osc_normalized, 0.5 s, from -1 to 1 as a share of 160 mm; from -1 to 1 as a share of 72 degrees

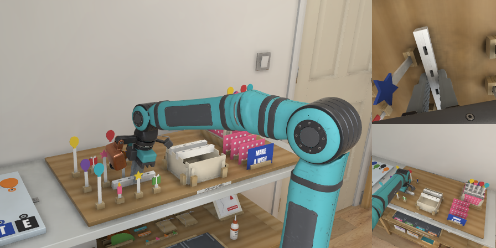R 621 -82 40, 23 3 -97, -90 38 -20, 15. Base. Camera -136 785 654, 51 -78 -35, -83 -56 4

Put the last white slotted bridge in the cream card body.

[-0.126, -0.161, 0.528, 0.009, 0.022, 0.000, 0.78, 0.000, 0.000, 0.000]
